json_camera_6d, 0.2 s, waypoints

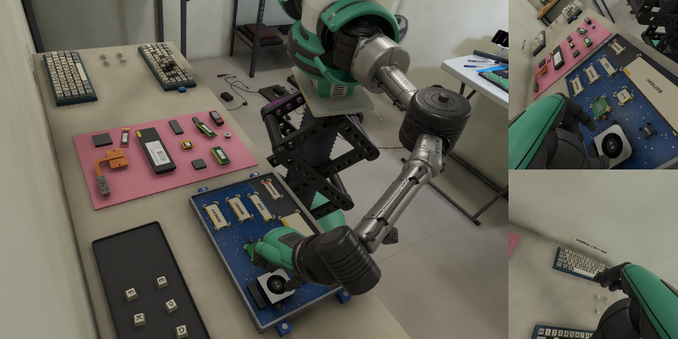R -241 -470 946, -14 73 67, -98 1 -21, 96, tips 15 -12 123, 21 106 124, 4 106 125, -13 107 122, -28 104 102. L 47 180 617, -13 73 67, 49 63 -60, 22, tips 15 -21 125, 15 -73 125, 6 -43 74, -10 -40 66, -21 -39 60. Base. Camera 620, 14 -73 -67
{"right": {"position": [-0.241, -0.470, 0.946], "rotation": [0.165, 0.688, -0.707, -0.977, 0.014, -0.214], "gripper": 0.096, "thumb": [0.015, -0.012, 0.123], "index": [0.021, 0.106, 0.124], "middle": [0.004, 0.106, 0.125], "ring": [-0.013, 0.107, 0.122], "little": [-0.028, 0.104, 0.102]}, "left": {"position": [0.047, 0.180, 0.617], "rotation": [0.863, -0.243, 0.442, 0.486, 0.635, -0.601], "gripper": 0.022, "thumb": [0.015, -0.021, 0.125], "index": [0.015, -0.073, 0.125], "middle": [0.006, -0.043, 0.074], "ring": [-0.010, -0.040, 0.066], "little": [-0.021, -0.039, 0.060]}, "base": [0.000, 0.000, 0.000]}

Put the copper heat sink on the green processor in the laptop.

{"right": {"position": [-0.241, -0.470, 0.946], "rotation": [0.165, 0.687, -0.707, -0.977, 0.014, -0.214], "gripper": 0.096, "thumb": [0.015, -0.012, 0.123], "index": [0.021, 0.106, 0.124], "middle": [0.004, 0.106, 0.125], "ring": [-0.013, 0.107, 0.122], "little": [-0.028, 0.104, 0.102]}, "left": {"position": [0.049, 0.172, 0.609], "rotation": [0.863, -0.244, 0.441, 0.487, 0.635, -0.600], "gripper": 0.022, "thumb": [0.015, -0.021, 0.125], "index": [0.014, -0.073, 0.125], "middle": [0.006, -0.043, 0.074], "ring": [-0.010, -0.041, 0.065], "little": [-0.021, -0.039, 0.060]}, "base": [0.000, 0.000, 0.000]}
